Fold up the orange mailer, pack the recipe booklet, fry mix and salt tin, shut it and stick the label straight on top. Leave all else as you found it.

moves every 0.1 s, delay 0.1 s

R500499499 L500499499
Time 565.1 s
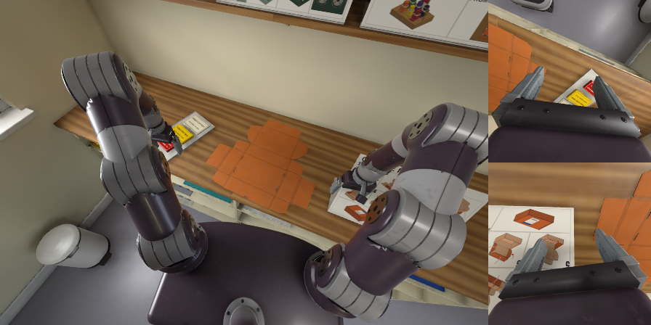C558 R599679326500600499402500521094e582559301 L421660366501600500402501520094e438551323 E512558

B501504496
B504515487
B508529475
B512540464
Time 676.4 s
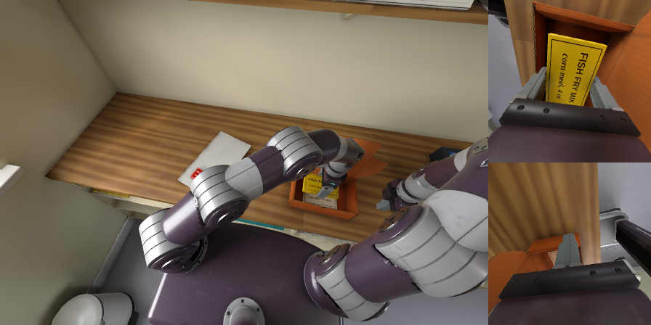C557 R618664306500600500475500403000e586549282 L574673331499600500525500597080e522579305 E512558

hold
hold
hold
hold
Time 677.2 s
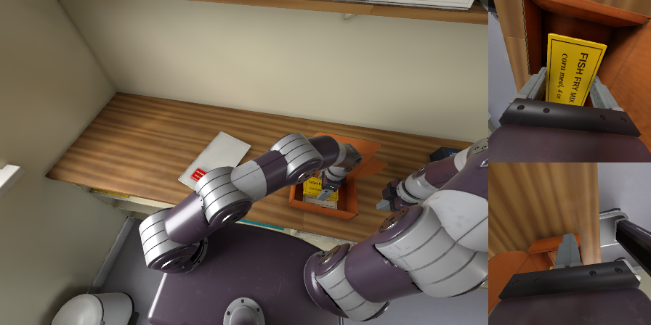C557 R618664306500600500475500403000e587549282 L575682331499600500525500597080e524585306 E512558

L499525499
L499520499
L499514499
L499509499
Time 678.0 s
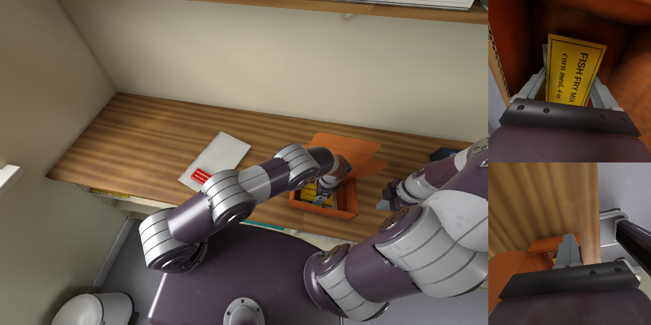C557 R618664306500600500475500403000e587549282 L575694332500600500525500597093e525593307 E512558

hold
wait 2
L499477499500502500500
L497456499500504499500
L490450500500504499500
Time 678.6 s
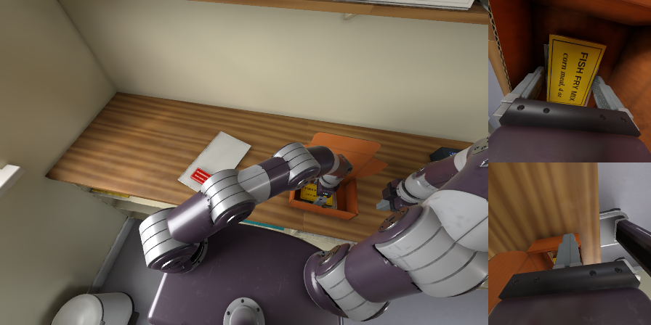C558 R618664306500600500475500403000e586549282 L575687331501600500527500596093e523585306 E512558

L480456501499505499500
L467470503499506500500
L455485504499505500500
L449494505499504500500
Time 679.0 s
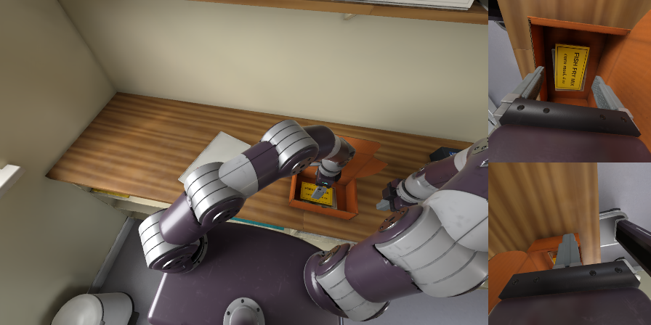C557 R618664307500600500475500403000e587549283 L564672333503600499534500594093e514569306 E512558

L448497505499505500487
L448498504499505500500
L448498504500504500500
L448498504500504500500
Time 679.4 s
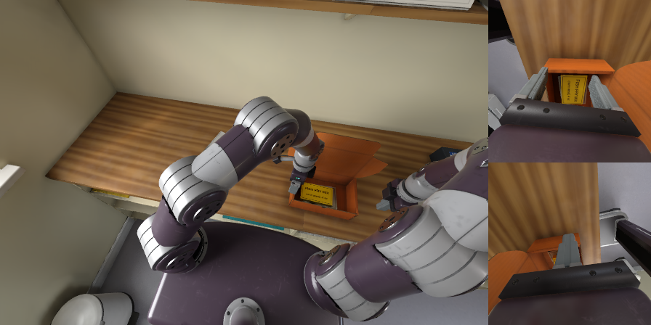C557 R618664306500600500475500403000e587549282 L542671335504600498541500591080e502559308 E512558

L448498505499505500500
L448499505499505500500
L448500505500504500500
L448501505500503500500
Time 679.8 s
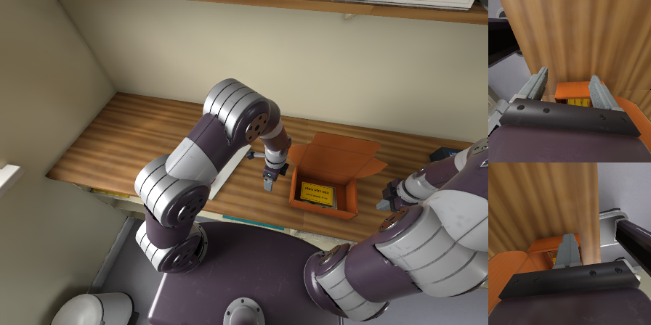C557 R618664306500600500475500403000e587549282 L520670338506600497547500588080e490554311 E512558

Re499500500 L448502506500503500500e475493511
L448504508500502501500
L449508509500501501500
L449510510
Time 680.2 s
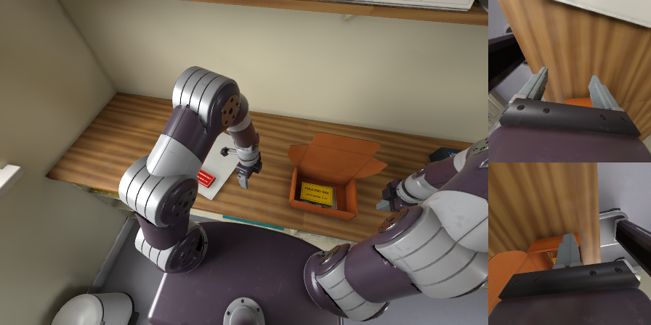C557 R618665306500600500475500403000e587550282 L498672341507600497550499586080e478553316 E512558

L449510511
L449510511
L450511510
L450511511500500502500
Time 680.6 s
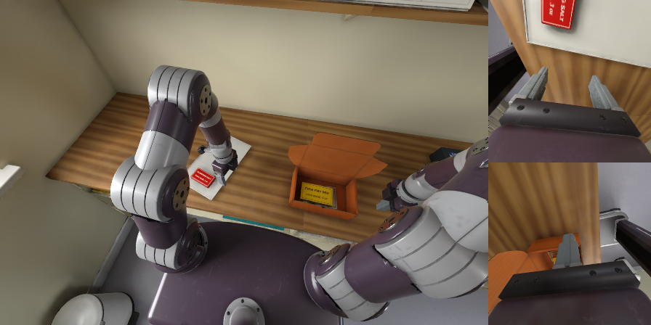C557 R618665306500600500475500403000e587550282 L477677346507600497551499586080e465556322 E512558

L450511511
L453510510
L458508508
L474504504
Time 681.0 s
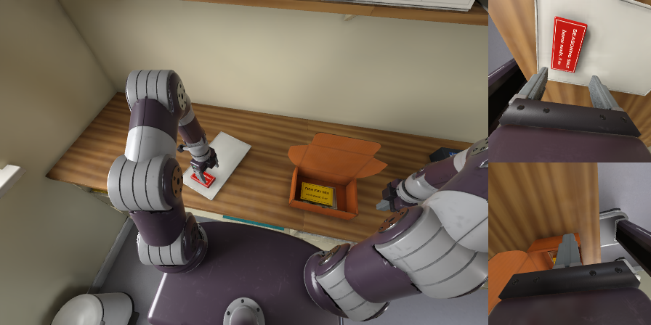C558 R618665306500600500475500403000e587550282 L457682351507600496551500586080e453560326 E512558

L491501501
hold
hold
hold
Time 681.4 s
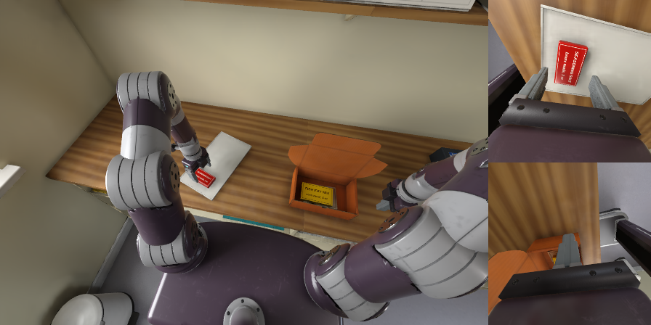C557 R618665306500600500475500403000e587550282 L452682352506600496551500586080e452561327 E512558

L498511498502501503500
L498521497504501506500
L499522498
L500519499
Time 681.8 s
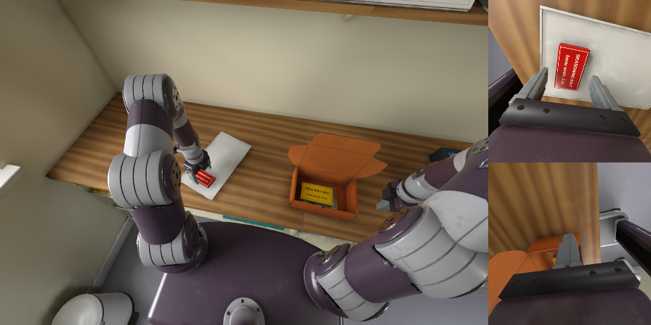C557 R618664306500600500475500403000e587550282 L452688352501600499551500586080e453566330 E512558

L500515499
L500512499
L499507499
hold
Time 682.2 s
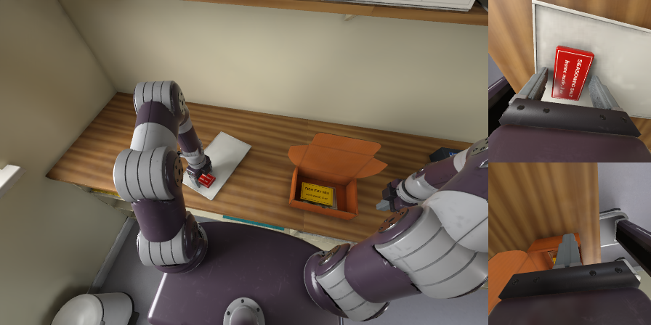C558 R618664306500600500475500403000e587549282 L452695352500600500551500586080e453570333 E512558

hold
L500499499501500500469
hold
hold
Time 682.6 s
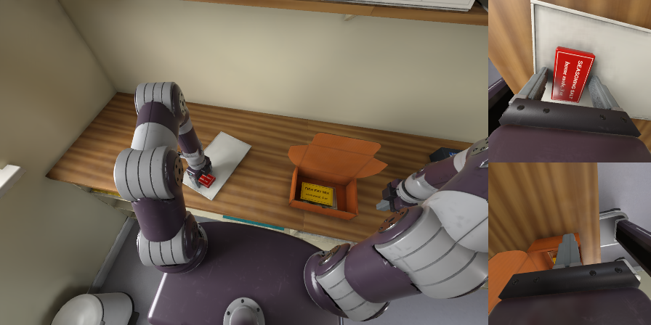C558 R618665306500600500475500403000e587550282 L452695352500600500551500586060e453570333 E512558

hold
hold
hold
L499492499
L500483499
